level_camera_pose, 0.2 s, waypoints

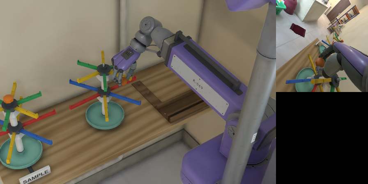R -24 995 1185, -13 99 9, -75 -4 -66, 28, tips 15 24 122, 24 67 123, 6 68 123, -8 29 64, -17 31 56. Base. Camera 1297, 2 66 75, 100 -3 0
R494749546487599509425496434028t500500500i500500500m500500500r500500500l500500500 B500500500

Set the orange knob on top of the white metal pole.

R482742549491599510413497450014t501515496i499493499m500492498r500500499l500500501
